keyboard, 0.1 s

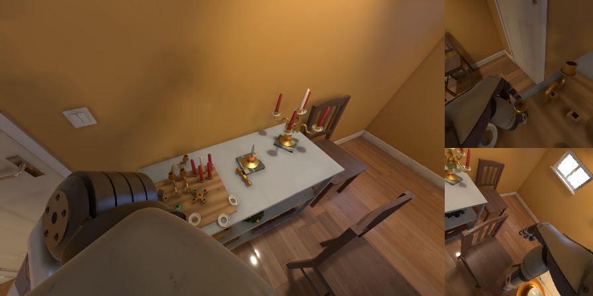R 584 284 -19, 0 100 0, 67 0 74, 96, tips 15 -12 123, 21 106 124, 4 106 125, -13 107 122, -28 104 102. L -325 759 267, -9 91 40, 98 1 20, 13, tips 15 -27 124, 15 -66 125, 7 -44 68, -10 -40 61, -21 -39 55. Base. Head 42 47. Camera 1606, 0 73 69, 100 0 0

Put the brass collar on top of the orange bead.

L> d17 r9 w12 e4 x13 middle 0 0 -1 ring 0 0 -2 little 0 -1 -1
